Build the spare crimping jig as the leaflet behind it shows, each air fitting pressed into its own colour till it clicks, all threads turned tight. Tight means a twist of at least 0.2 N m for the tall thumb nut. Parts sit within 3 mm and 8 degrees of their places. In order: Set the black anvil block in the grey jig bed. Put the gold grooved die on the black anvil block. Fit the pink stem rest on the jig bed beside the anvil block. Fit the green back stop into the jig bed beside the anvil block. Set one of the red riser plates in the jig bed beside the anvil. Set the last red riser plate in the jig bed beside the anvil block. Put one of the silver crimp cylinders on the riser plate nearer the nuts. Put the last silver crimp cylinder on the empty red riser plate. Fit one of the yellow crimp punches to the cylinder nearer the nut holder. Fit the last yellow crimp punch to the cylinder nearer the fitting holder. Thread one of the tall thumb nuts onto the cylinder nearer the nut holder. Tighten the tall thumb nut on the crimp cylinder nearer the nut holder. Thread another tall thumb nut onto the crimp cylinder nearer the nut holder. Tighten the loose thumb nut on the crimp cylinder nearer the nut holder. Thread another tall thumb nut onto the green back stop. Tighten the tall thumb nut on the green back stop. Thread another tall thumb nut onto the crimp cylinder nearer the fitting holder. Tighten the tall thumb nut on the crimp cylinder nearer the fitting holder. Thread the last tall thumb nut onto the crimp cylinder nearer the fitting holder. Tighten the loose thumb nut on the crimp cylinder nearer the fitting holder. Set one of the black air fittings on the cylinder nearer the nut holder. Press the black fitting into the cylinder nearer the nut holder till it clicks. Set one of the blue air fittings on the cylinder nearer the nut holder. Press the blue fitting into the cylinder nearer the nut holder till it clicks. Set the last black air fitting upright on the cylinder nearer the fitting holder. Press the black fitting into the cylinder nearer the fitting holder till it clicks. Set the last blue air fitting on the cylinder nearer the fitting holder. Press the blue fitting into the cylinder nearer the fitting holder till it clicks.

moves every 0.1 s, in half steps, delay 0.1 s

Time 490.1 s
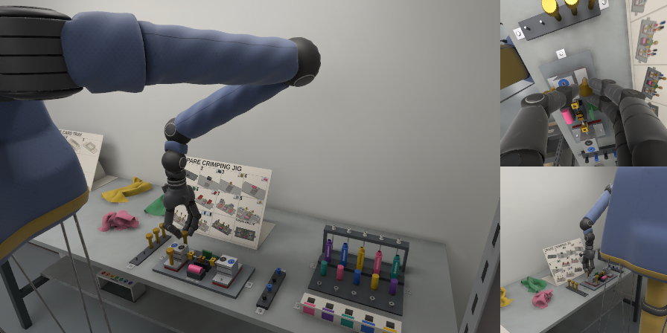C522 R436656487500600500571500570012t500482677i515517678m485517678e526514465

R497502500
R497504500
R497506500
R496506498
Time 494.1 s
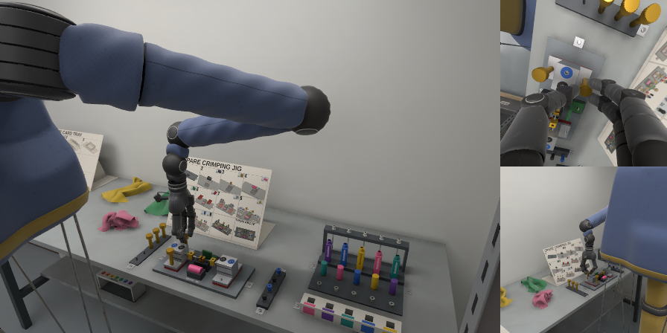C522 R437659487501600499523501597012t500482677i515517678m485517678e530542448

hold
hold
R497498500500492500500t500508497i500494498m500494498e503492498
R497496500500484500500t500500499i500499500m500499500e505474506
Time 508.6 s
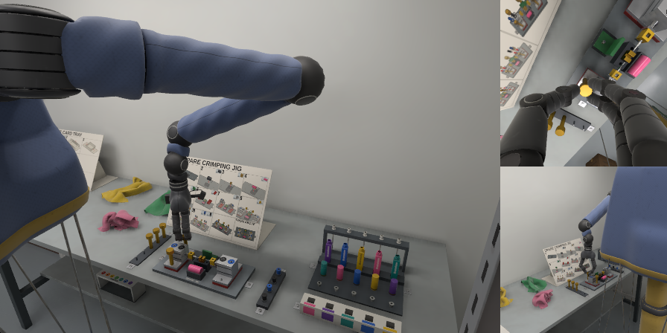C522 R437659489500600498498498400012t500483675i515517677m485517678e528525460

R498498497502600499500t500514494e508518481
R498498497500600500500t500515494
R498498497500600500500e506510485
R498498497500596500500e504496495
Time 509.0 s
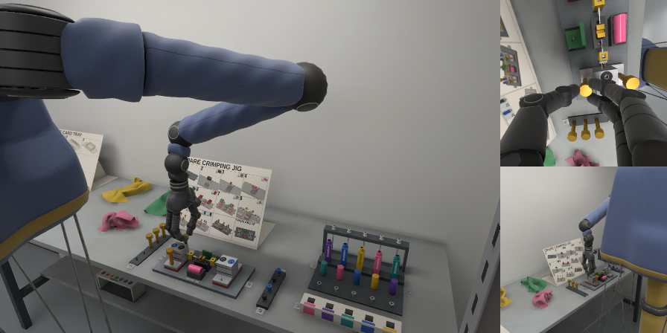C522 R438659489500600499432499426012t500482675i515516677m485517678e529529456

R496498495500592500500
R496498495500594500500e505508486
R496498495500596500500t500514494i500490496m500489496
R495498496500598500500t500513495i500491497m500490496
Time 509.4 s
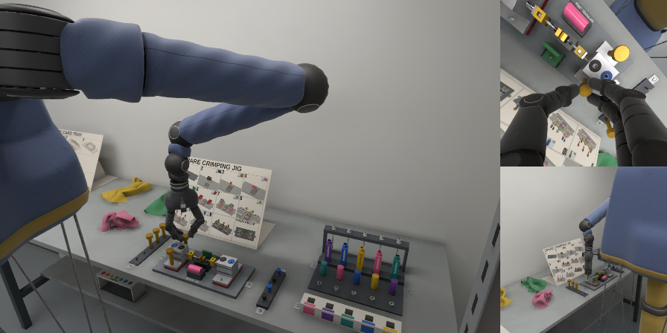C522 R438659488500600499401500486012t500482675i515516677m485517678e530529455

R495498496500600500500e505514486
R495498496500602500500
R495498496499600498500
R495498496499600498500t500512495i500492497m500491497e503514488
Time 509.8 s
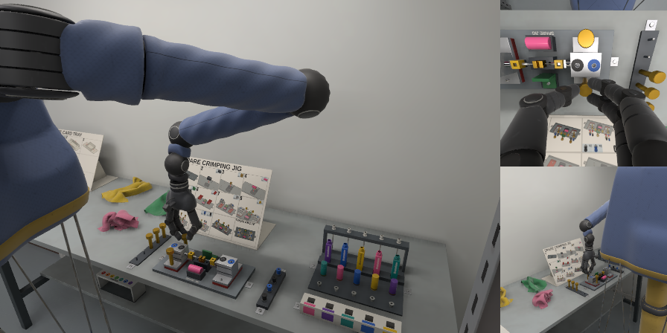C522 R438659488500600499417501555012t500482675i515516677m485517678e530532453

R493498498502600499500
R493498498502600499500
R495498496502598499500e505514486
R494498499500600500500
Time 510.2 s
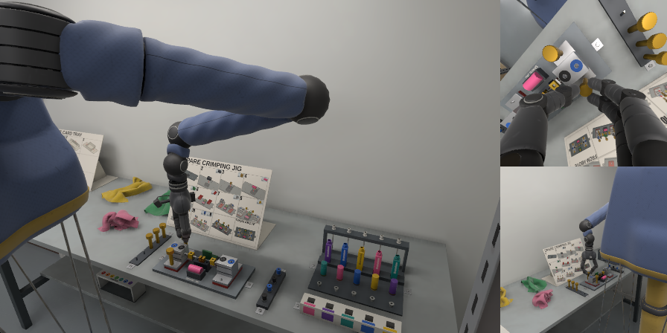C522 R437659487500600498474502596012t500482675i515516677m485518678e530536452

R494498499500600500500t500511496e503512488
R496498498500574500500
R496498498502536499500
hold
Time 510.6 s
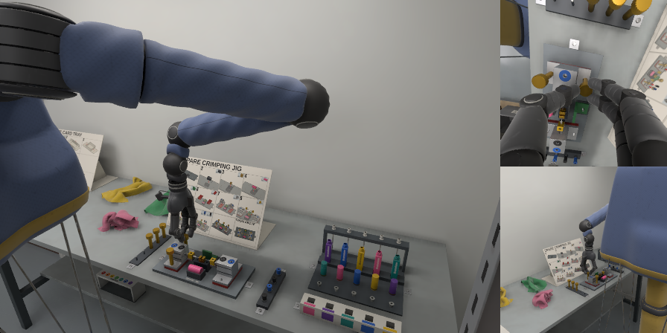C522 R437659487500600498533501594012t500482675i515517677m485518678e530538451

R497498500500500500500
hold
Rt500510496i500493497m500492497
R497498500500496500500t500505499i500496499m500496499
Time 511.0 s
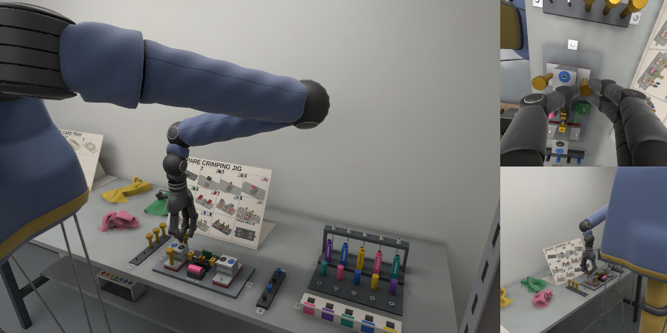C522 R437659487500600499534501594012t500482675i515517677m485518678e530539450

R497496500500488500500t500499500i500501500m500501500
R499496498500474500500t500498500i500502500m500502500
R499498498500458500500t500497500i500503500m500503500
R500498500500438500500t500497500i500503500m500504500e503486500
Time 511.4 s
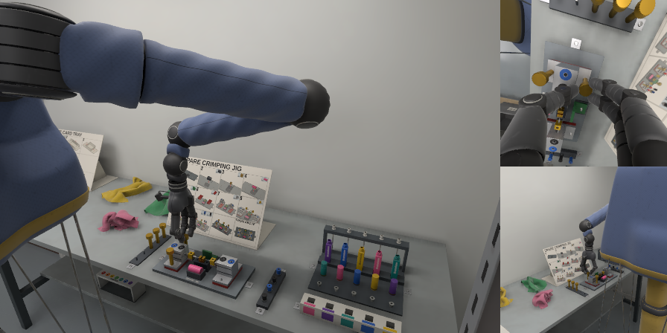C522 R437659487500600499521501598016t500480676i515519678m485519678e530538450

R500496500500420500500t500497500i500503500m500504500
R498496501500408500500
R497498500500402500500t500498500i500503500m500502500e502486503
R500498500500400500500t500498500
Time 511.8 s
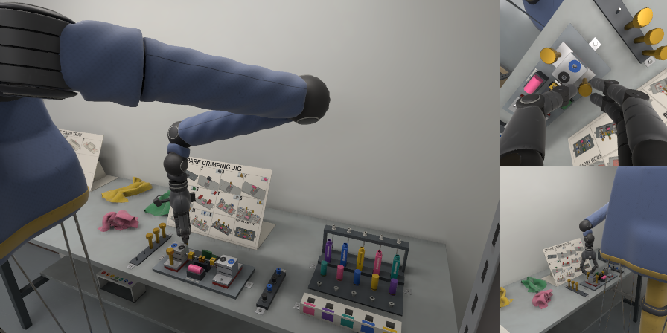C522 R437659487500600499463501593023t500477676i515522678m485523678e530536451

R500496500500398500500t500498500m500501500
R500498500500400500500t500498501e501484502
R498498501500400500500
R497496502500400500500
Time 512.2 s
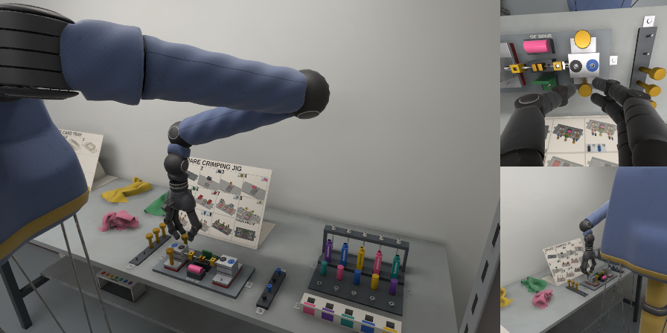C522 R438659488500600499410500544027t500475676i515524678m485524678e530533453

R496498501499400498500i500501500e500488507
R496498501499398498500
R497498502500400500500e499480508
R497498502498398501500
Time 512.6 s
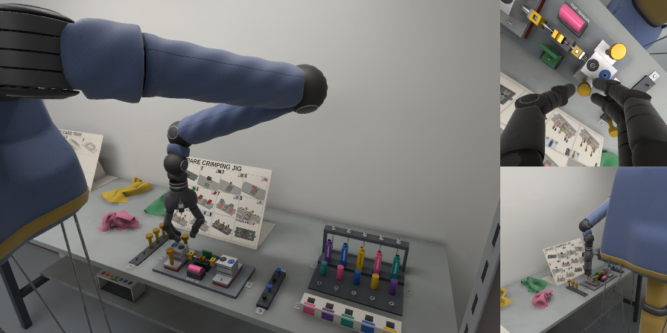C522 R437659488501600499404500473028t500474677i515525678m485524678e529530456

R497496500500400500500
R494496499500398500500e499486506
R496496501500400500500
R496498501500400500500e499480508
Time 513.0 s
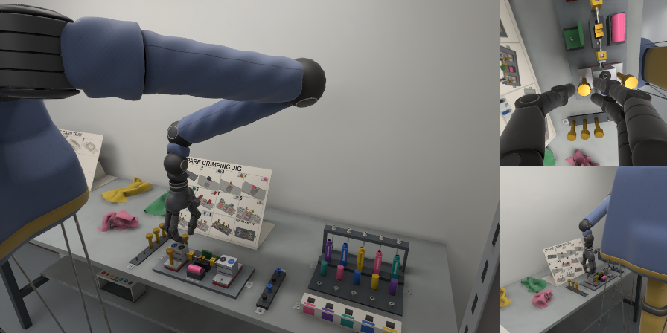C522 R437659489500600499447499415028t500474677i515525678m485524678e529526458

R496500498500400500500
R494498499500400500500
R494496499500400500500
R496496498500400500500e495480509
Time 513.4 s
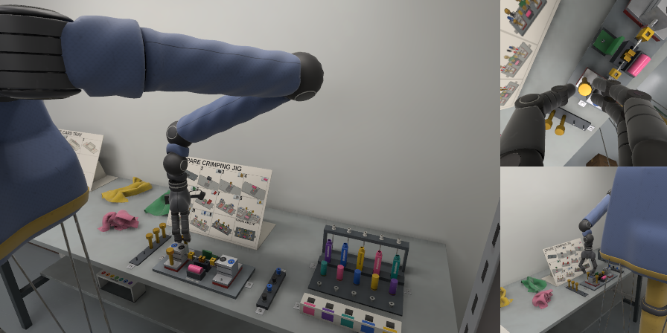C522 R437659489500600499516499401028t500474677i515525678m485524678e528523461

R496498498500398500500
R494498499500398500500
R495498496498400501500e496482508
R496496498498400501500
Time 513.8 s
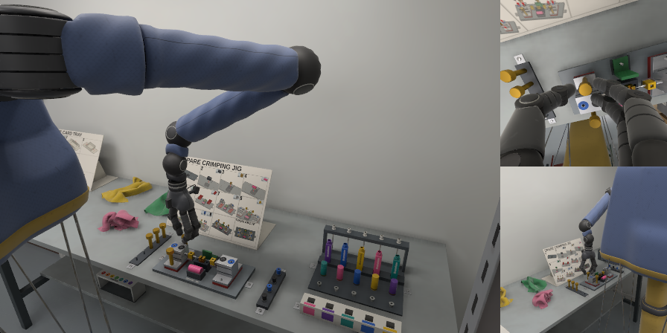C522 R436659488500600499578499438028t500474677i515525678m485524678e526519464

R498498497500400500500
R498498497500400500500
R496498495500400500500e493480510
R498496497500398500500
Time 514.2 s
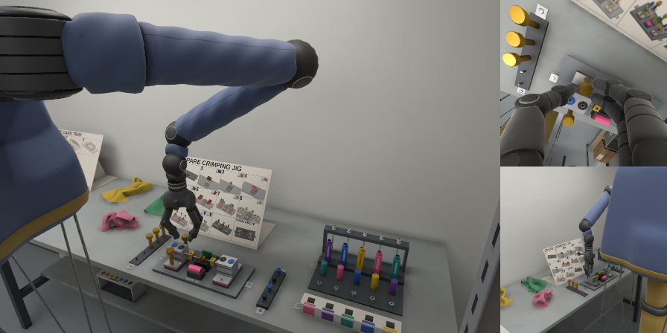C522 R436659488500600499600500505028t500474677i515525678m485524678e525516466

R499496498500398500500
R498498497500400500500
R498498497500416500500e495484506
R498498497500452500500
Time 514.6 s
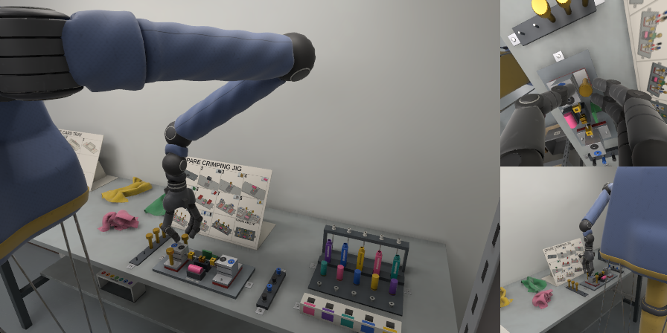C522 R436659488500600499571501570028t500474677i515525678m485524678e523512469

hold
hold
R499496498499502498500t500503500i500498500m500497500
R499496498499504498500t500506500i500496500m500495500
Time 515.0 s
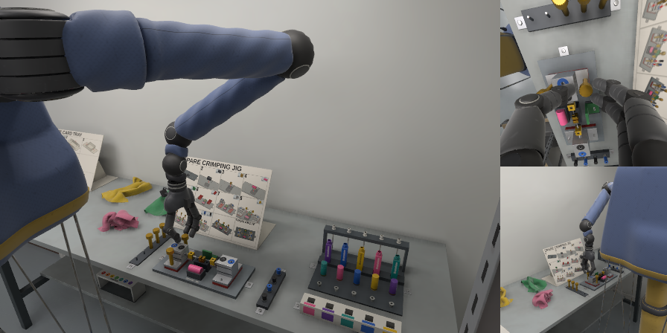C522 R436659487500600499562501579028t500474677i515525678m485524678e523510470

R497496500500508500500m500495500
R496498501500516500500t500504500i500496500m500495500
R496498501500536500500t500501499i500499500m500499499
R496498501500558500500t500506498i500496499m500495498
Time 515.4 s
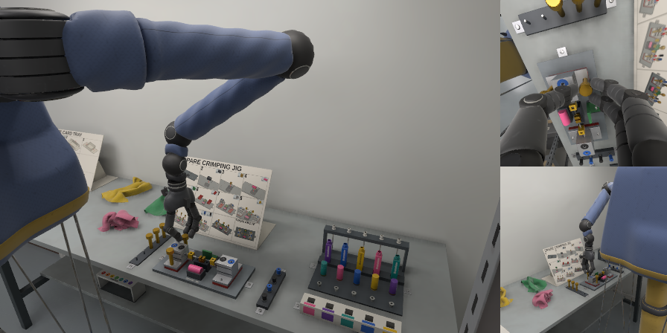C522 R436659488500600498569501573018t500480677i515521678m485520679e523510470

R497498500500580500500t500512495i500492497m500490496
R497498500502594499500t500518492i500487495m500485494e509514485
R497498502500598497500t500520490i500486494m500482493
R497498502499600498500t500519491i500487495m500484494
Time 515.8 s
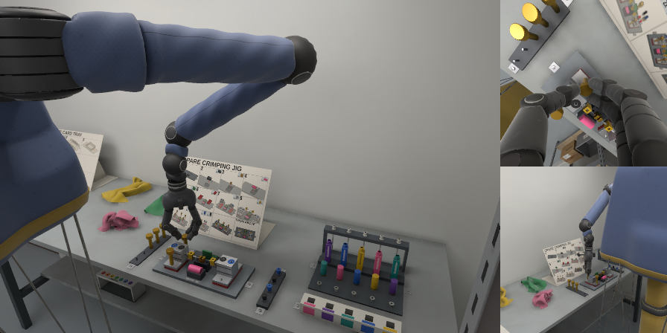C522 R436659488500600499598500522012t500483675i515518677m485518677e524513468

R498496501500600500500m500483494
R498496501502600499500t500519492i500487495e513516480
R500496500502600499500
R500498500502600499500
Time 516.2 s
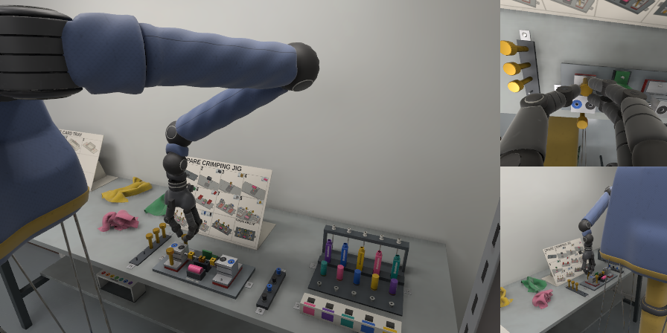C522 R436659489500600498588499452012t500484675i515517677m485518677e525517465

R500498500500598497500t500518492i500488496m500484494e511516484
R499498498499598498500t500517493i500490497m500486495
R499498498499600498500t500516493
R499498498502600499500t500515494i500491497m500487496e509514483
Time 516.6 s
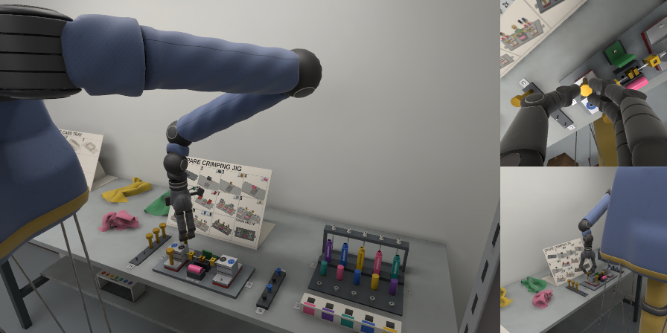C522 R437659489500600498534498406012t500483675i515517677m485518678e527521463

R500498497502598499500t500514495i500492497m500488496
R499498496500600500500t500513495i500493497m500489496
R498498497500600500500t500512495m500490496e508516481
R498498497500600497500t500510496i500495498m500491497
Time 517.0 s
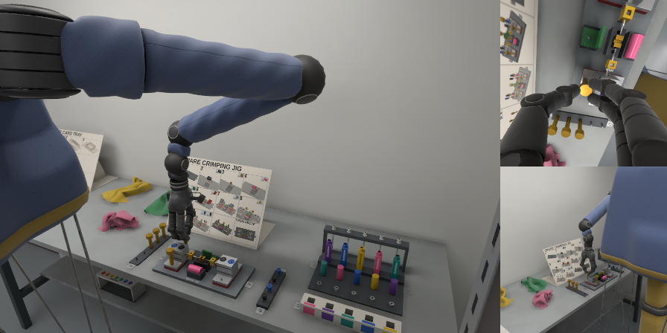C522 R438659489500600498463498407012t500483676i515517677m485518678e528525459

R498498497500598497500t500509496i500496498m500492497
R498498497500600500500i500497499
R498498497500600500500t500509497e510514480
R498498497500600500500t500511496i500495498
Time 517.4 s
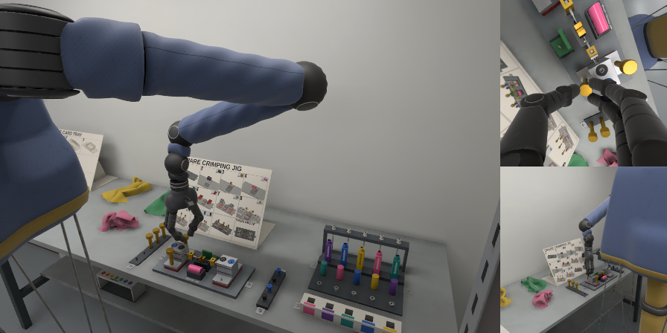C522 R438659488500600498411499455013t500483676i515517677m485518678e529528457

R496498495502600499500i500494498m500490497e506512485
R496498495502600499500
R495498496500600500500i500495498m500491497
R495498496500600500500e505516484
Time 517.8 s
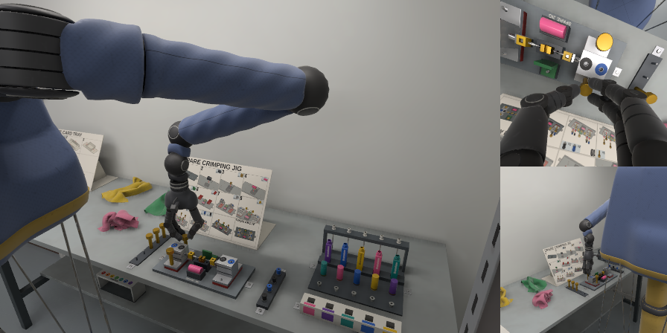C522 R438659488500600499403501525012t500483676i515517677m485518678e530531454

R495498496500600500500t500509496i500496499m500492497
R496498498502600499500
R496498498502602499500t500508497i500497499e503512488
R496498498500600500500m500493497
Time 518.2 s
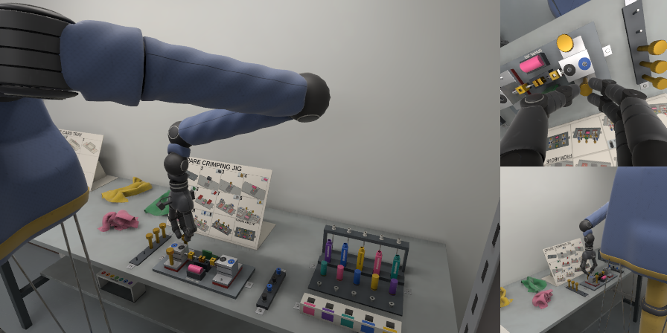C522 R437659487500600499444501583013t500483676i515518677m485518678e530535452

R494498499500600500500t500509497i500496499m500492497
R494498499500600500500e500516487
R496498501502596499500
R497498500502568499500
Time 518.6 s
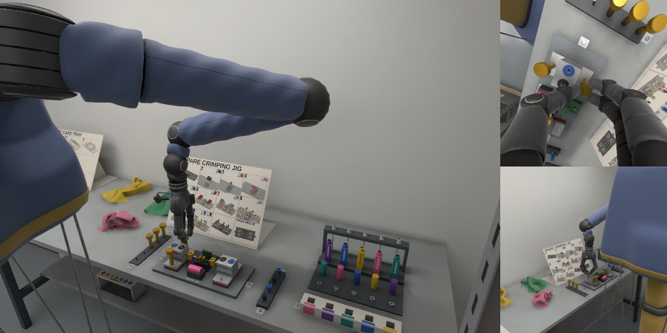C522 R437659487500600498513502599013t500483676i515518677m485518678e530537451

R497498500
Rt500508497i500497499
Rt500507497m500493498
Rt500506498i500498499m500494498
R500498500500494500500t500503499i500499499m500498499
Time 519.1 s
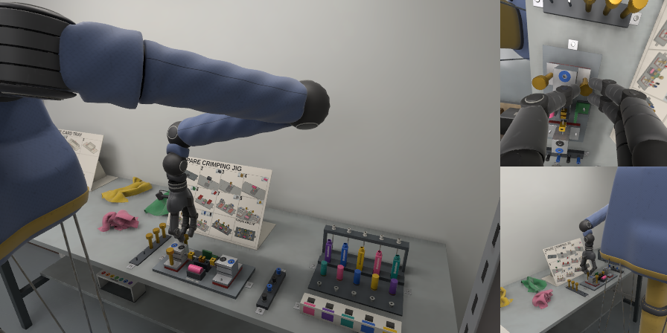C522 R437659487500600499534501594013t500482676i515518677m485518678e530539450

R500496500500488500500t500499500i500501500m500501500
R500496500499472498500t500498500i500502500m500502500e502488503
R500498500499454498500t500497500i500503500m500503500
R500498500500430500500t500497500i500504500m500505500
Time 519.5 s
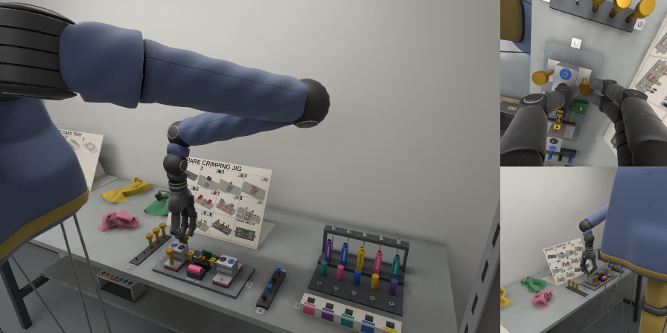C522 R437659487500600498520502598017t500480676i515519677m485520678e530538451

R499498498500412500500t500495500i500505500e506488498
R499496498500402500500t500495500
R497496500500400500500i500502501
R498498501498400501500e503486500
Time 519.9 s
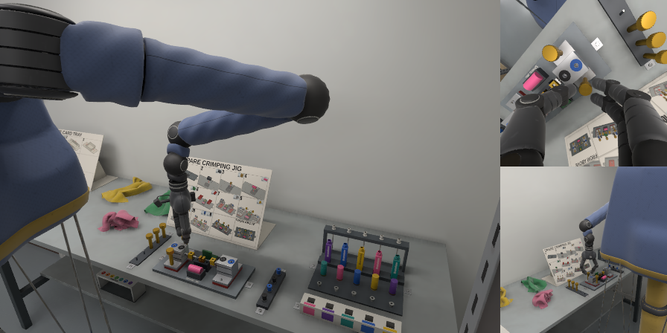C522 R437659487500600499458501591027t500475676i515524677m485524678e530536452

R498498501498400501500
R498498501500400500500e501482504
R498498501500398500500
R498496501500398500500
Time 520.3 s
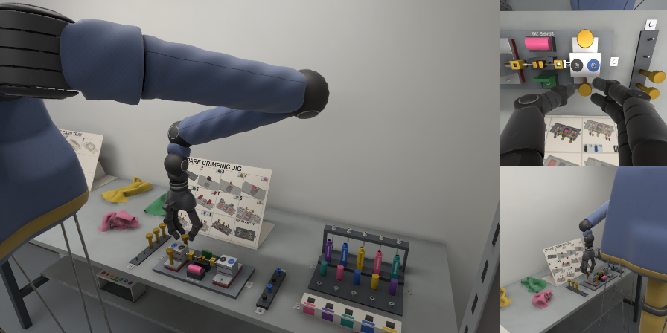C522 R437659488500600499408501539028t500474676i515524678m485524678e530533453

R497498500500400500500e501484504
R497498500500400500500
R497498502500400500500
R496498501498400501500e498486507
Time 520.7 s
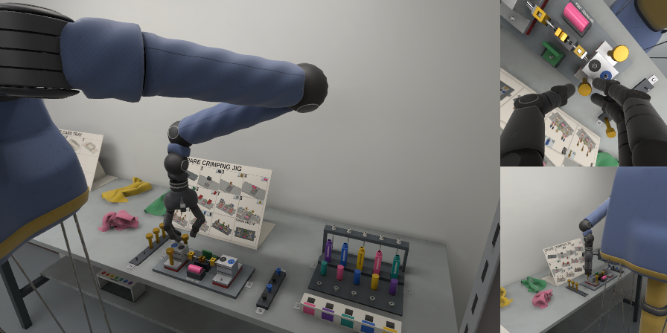C522 R438659488500600499405500468028t500474676i515524678m485524678e530529456

R496496501498400501500
R496496501500400500500e497480510
R496498501500400500500
R496498501500398500500
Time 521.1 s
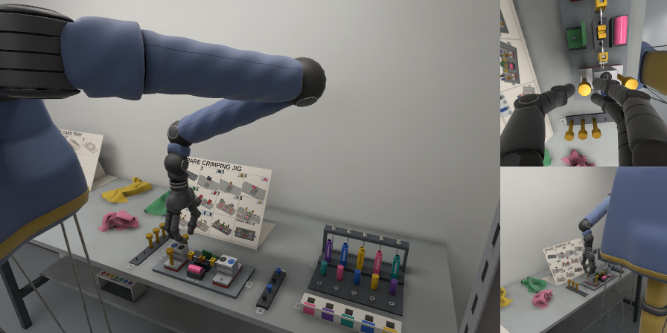C522 R437659489500600498451499413028t500474676i515524678m485524678e529526458

R494498499500400500500e499482508
R494496499500400500500
R494496499500400500500
R495498496498398501500
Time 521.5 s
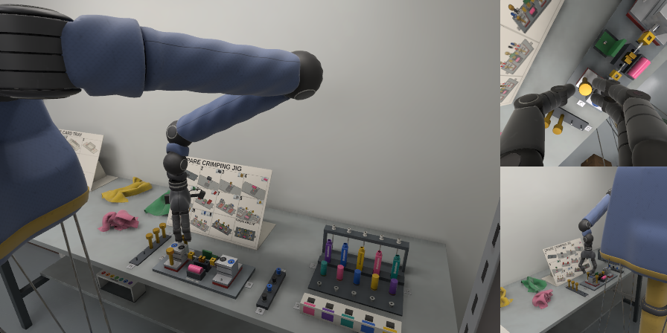C522 R437659489500600498521498402028t500474676i515524678m485524678e527522462

R496498498498400501500e499484506
R496498498500400500500
R496498498500398500500e497480510
R495498496500398500500
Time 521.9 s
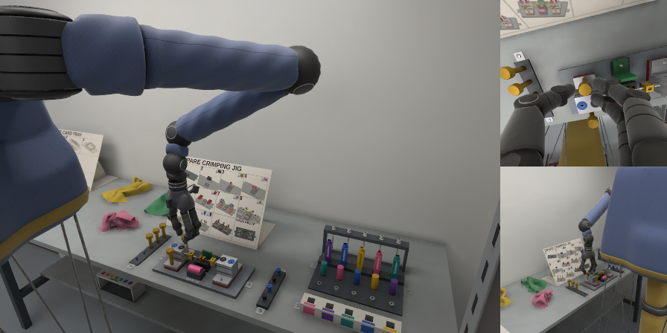C522 R437659488500600498581499442028t500474676i515524678m485524678e526519464

R496498498500400500500e498482507
R498496497498402501500
R498496497498400501500e499478506
R498498497500400500500
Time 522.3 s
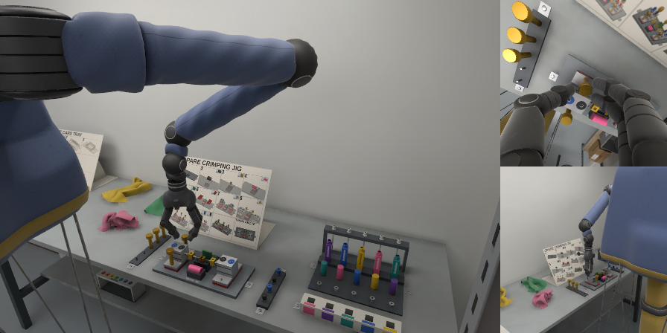C522 R436659488500600498599500511028t500474676i515524678m485524678e525515467

R499498498500400500500
R498498497498400501500e499480506
R498498497498424501500
R499496498500464500500
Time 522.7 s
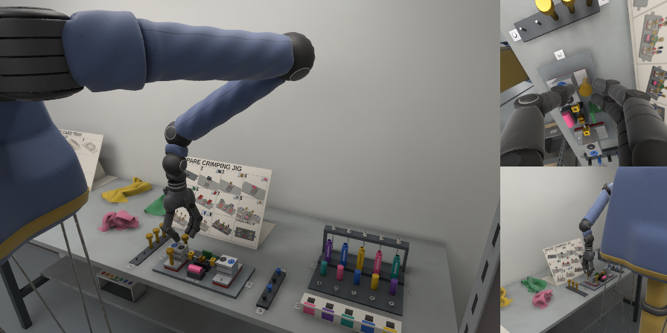C522 R436659488500600498568501573028t500474676i515524678m485524678e523511470

hold
hold
Ri500499500m500499500
R496498498500502500500t500505500i500495500m500495500
R496498498502504499500
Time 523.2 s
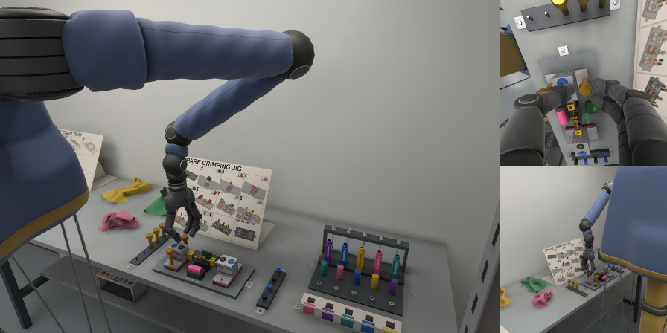C522 R437659488500600498562501579028t500474676i515524678m485524678e523510470

R496498498502508499500i500495500m500495500
R496498498500516500500t500505500i500495500m500495500
R496498498500536500500t500505500i500495500m500499500
R497498500500558500500i500498500
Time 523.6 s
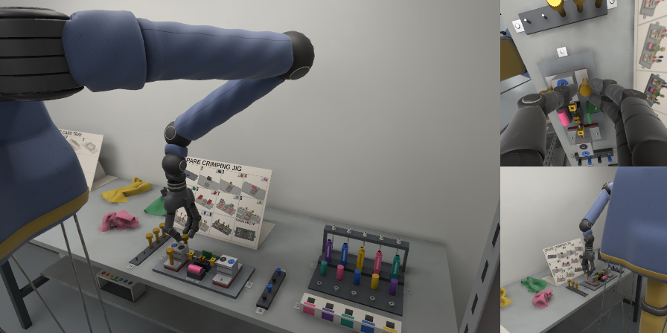C522 R436659488500600499567501574018t500479676i515519678m485520678e523511470

R497498500500580500500t500501500m500498499e507512487
R497500500500592500500t500509496i500492497m500489496
R497500500500598500500t500520491i500483493m500481493
R497498500500600500500t500527486i500477490m500476490
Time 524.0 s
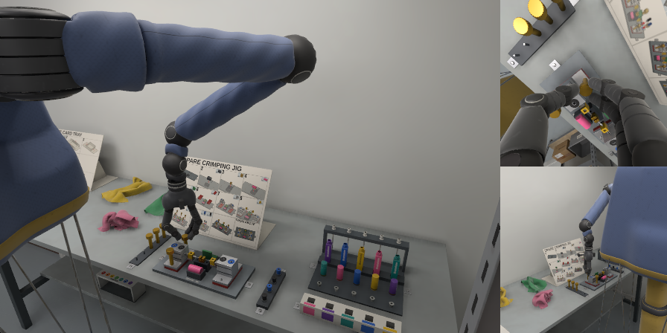C522 R436659488500600499595500530014t500482677i515517678m485520678e524514468

R497498500502600499500e506520485
R497498500500600497500
R497496500500600500500m500477491
R499496498500600500500e510516480
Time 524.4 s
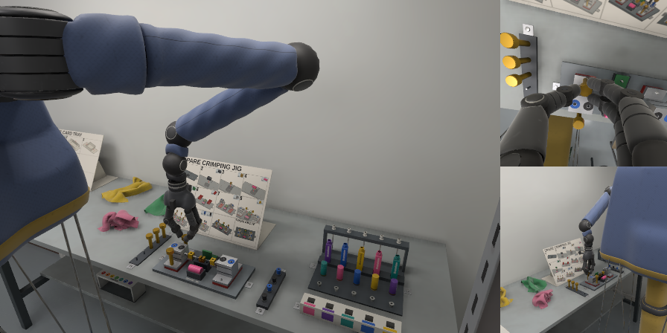C522 R436659489500600499592499460011t500484676i515515678m485518678e525518465

R499498498500600500500
R499498498500600500500
R498496497502600499500e508516484
R498498497500600497500
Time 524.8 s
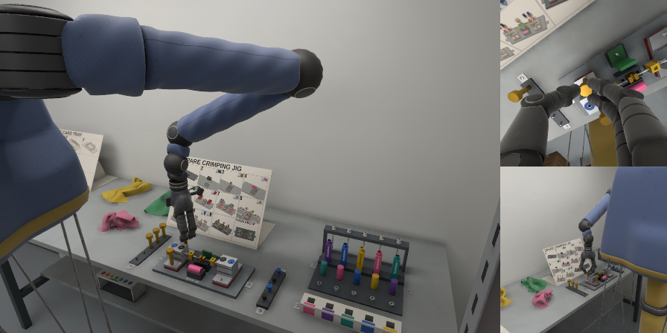C522 R437659489500600499542499409010t500483676i515515678m485518678e527522461

R498498497500600500500
R498498497500600500500e510516480
R498498497500600500500
R496498498500600500500
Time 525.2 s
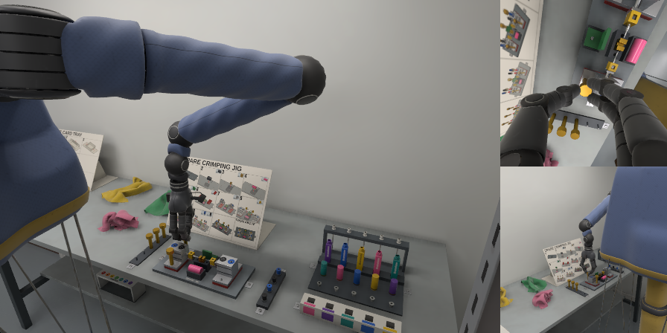C522 R438659489500600499471499404010t500483676i515515678m485518678e529525459

R494496499500600500500e505514486
R496496501500598500500
R496498501500600500500
R496496501502602499500e506514485
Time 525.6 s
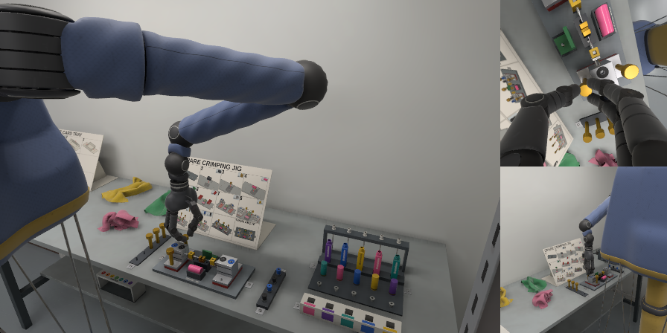C522 R438659488500600499415499447010t500483676i515515678m485518678e529528456

R498496501502602499500
R498498501500600500500
R498496501500600500500e505514484
R498496501502600499500
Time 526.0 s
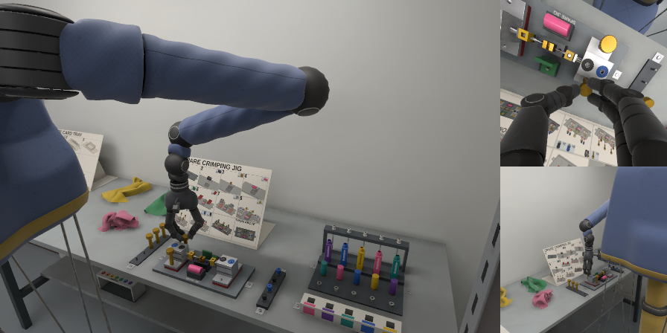C522 R438659488500600499401500517010t500483676i515515678m485518678e530532454

R498498501502600499500
R500496500502600499500e505512484
R500496500502602499500
R500498500500602500500e505510484
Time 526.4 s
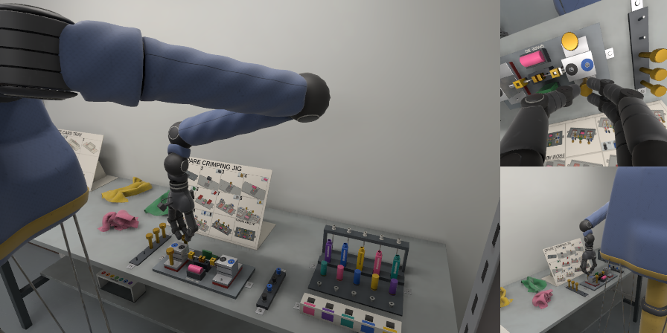C522 R437659487500600499436501577010t500483676i515514678m485518678e530535452

R500498500500604500500
R503498500502604499500i500482492m500475489
R504498499502600499500t500523489i500485493m500473488e503510485
R507500500502570499500
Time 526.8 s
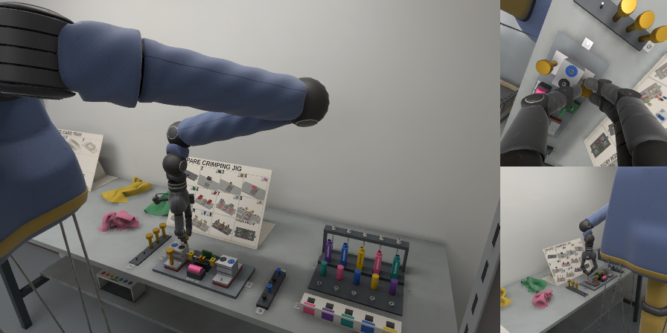C522 R436659487500600498503502600007t500486674i515509676m485521679e530538450

Rt500518492i500488494m500475490
R508504497500508497500
Rt500517492i500488494m500475490
hold
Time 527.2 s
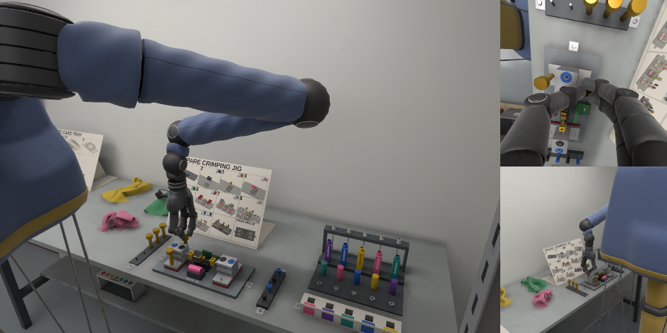C522 R436658487499600499533502594000t500493672i515505675m485519679e531538450

Rt500515493i500489494m500478491
Rt500506497i500496497m500491497
R509502495t500499500i500501500m500501500
R508500497t500498500i500502500m500502500
Rt500497500i500504500m500503500
Rt500496500i500506500m500504500
